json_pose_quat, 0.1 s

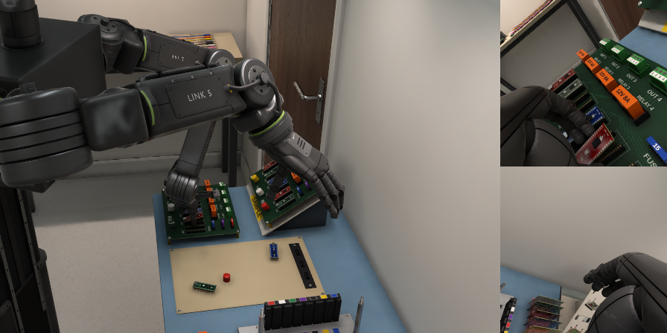R 560 -101 501, 0 0 -100, 100 0 0, 81, tips 13 -10 103, 18 89 104, 3 90 105, -11 90 102, -24 88 86. L 213 383 41, 9 7 -99, 40 -92 -3, 27, tips 12 -20 104, 20 -58 105, 6 -60 105, -8 -34 51, -18 -34 47. Base. Camera 640 -829 1020, -19 82 -54, 97 24 3
{"right": {"position": [0.560, -0.101, 0.501], "rotation": [0.000, -0.707, -0.707, 0.001], "gripper": 0.081, "thumb": [0.013, -0.010, 0.103], "index": [0.018, 0.089, 0.104], "middle": [0.003, 0.090, 0.105], "ring": [-0.011, 0.090, 0.102], "little": [-0.024, 0.088, 0.086]}, "left": {"position": [0.213, 0.383, 0.041], "rotation": [0.023, -0.978, -0.201, -0.049], "gripper": 0.027, "thumb": [0.012, -0.020, 0.104], "index": [0.020, -0.058, 0.105], "middle": [0.006, -0.060, 0.105], "ring": [-0.008, -0.034, 0.051], "little": [-0.018, -0.034, 0.047]}, "base": [0.000, 0.000, 0.000]}

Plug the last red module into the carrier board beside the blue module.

{"right": {"position": [0.560, -0.101, 0.502], "rotation": [0.000, -0.707, -0.707, 0.002]}, "left": {"position": [0.213, 0.384, 0.055], "rotation": [0.025, -0.967, -0.248, -0.047], "gripper": 0.028, "thumb": [0.013, -0.020, 0.104], "middle": [0.006, -0.062, 0.106]}}
